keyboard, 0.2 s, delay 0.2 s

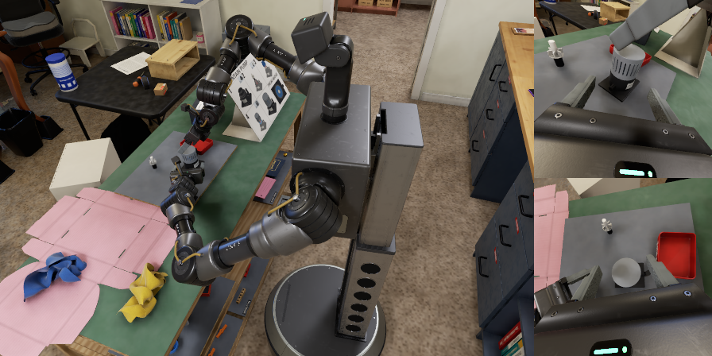R -352 835 1078, -63 76 15, 23 0 97, 78. L -341 902 1014, -12 34 93, 99 0 13, 92. Base. Camera 968, -3 69 72, 100 4 0

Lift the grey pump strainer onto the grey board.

R> f14 w1 x11 L> a2 f7 w17 x22
